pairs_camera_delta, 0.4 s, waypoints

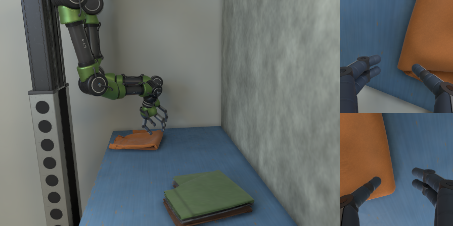R -72 94 1749, 35 89 29, 92 -28 -26, 54, tips 0 -36 146, 12 35 147, -12 36 147. L -60 50 1920, 38 91 16, -92 39 1, 55, tips 0 36 145, 12 -35 146, -12 -35 146. Base. Camera 1408, -3 -97 -24

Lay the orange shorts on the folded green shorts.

R: position x=-14 y=+10 z=-8 rotation rx=-6.6 ry=-6.5 rz=+3.6 grip=+1 thumb thumb_x=+0 thumb_y=+0 thumb_z=+0 index index_x=+0 index_y=+0 index_z=+0 middle middle_x=+0 middle_y=+0 middle_z=+0 | L: position x=-15 y=+6 z=+10 rotation rx=+5.9 ry=+5.0 rz=+7.9 grip=+1 thumb thumb_x=+0 thumb_y=+1 thumb_z=+0 index index_x=+0 index_y=+0 index_z=+0 middle middle_x=+0 middle_y=+0 middle_z=+0 | base forward=+0 left=+0 turn_left=+0.0
